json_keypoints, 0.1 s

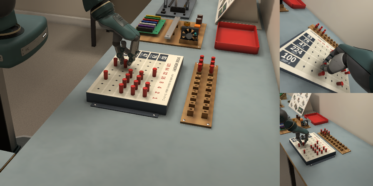R 483 -99 50, 0 0 -100, 97 -26 1, 0, tips 16 38 124, 17 56 125, 7 45 62. Camera 631 -936 447, -11 86 -51, 99 15 4
{"arm": {"points": [482.1, -98.9, 170.2, 473.0, -96.6, 50.2, 492.3, -101.8, 50.3], "thumb": [16.5, 37.6, 124.1], "index": [16.8, 56.5, 124.9], "middle": [6.8, 45.1, 62.4]}}

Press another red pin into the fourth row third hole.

{"arm": {"points": [482.8, -98.9, 167.2, 472.9, -96.5, 47.2, 492.2, -101.7, 47.2], "thumb": [18.5, 49.6, 119.6], "index": [18.3, 45.0, 120.4], "middle": [6.7, 45.1, 62.3]}}
